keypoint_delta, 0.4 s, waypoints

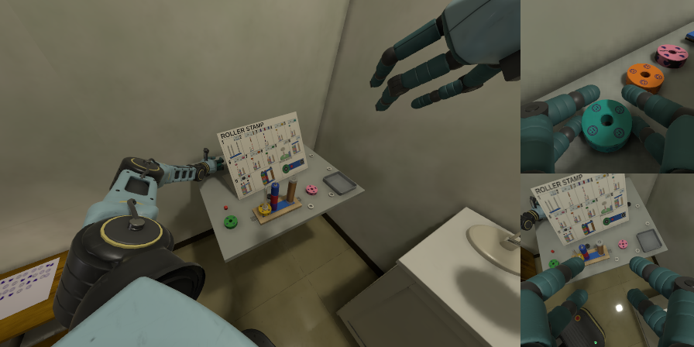R 200 74 263, -11 76 65, 99 0 16, 42, tips 19 -29 131, 19 29 131, -19 29 131, -19 -28 131. L -236 574 747, 20 41 89, 98 0 -21, 19, tips 19 21 128, 19 -15 127, -19 -30 131, -19 30 131. Base. Head 40 41. Camera 606, 0 66 75, 100 0 0

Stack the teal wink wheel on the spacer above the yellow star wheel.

R500500500505500502496500500i500500500m500499499r500500500 L500473500524500494475499505t500510503i500484503m500502500r500500500 B500500500
